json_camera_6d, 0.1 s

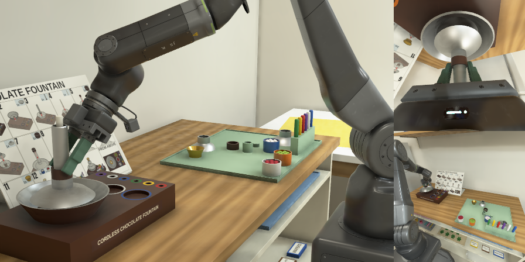R -258 66 1006, -48 85 -24, 67 18 -72, 38. Base. Camera 1296, 0 -97 -23
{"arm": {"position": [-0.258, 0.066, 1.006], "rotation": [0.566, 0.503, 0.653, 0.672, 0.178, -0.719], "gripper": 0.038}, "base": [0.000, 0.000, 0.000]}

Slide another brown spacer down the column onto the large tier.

{"arm": {"position": [-0.257, 0.066, 1.005], "rotation": [0.566, 0.503, 0.653, 0.672, 0.178, -0.719], "gripper": 0.056}, "base": [0.000, 0.000, 0.000]}
